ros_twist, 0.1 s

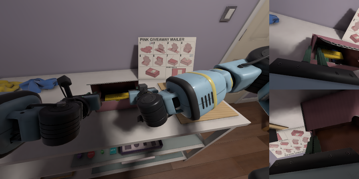R 572 -88 105, 92 0 -40, 0 100 -1, 2. L 553 126 117, 90 -1 -44, -1 -100 1, 19. Base. Head -9 40. Camera 235 -14 392, 75 -12 -64, -16 -99 0

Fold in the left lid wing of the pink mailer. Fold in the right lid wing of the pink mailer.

right_twist: {linear: {x: 0.000, y: 0.000, z: 0.000}, angular: {x: 0.00, y: 0.00, z: 0.00}}
right_gripper: {position: 0.000}
left_twist: {linear: {x: -0.085, y: 0.053, z: 0.046}, angular: {x: -0.28, y: 0.65, z: 0.01}}
left_gripper: {position: 0.019}
cmd_vel: {linear: {x: 0.000, y: 0.000}, angular: {z: 0.00}}
head: {pan: 0.00, tilt: 0.00}
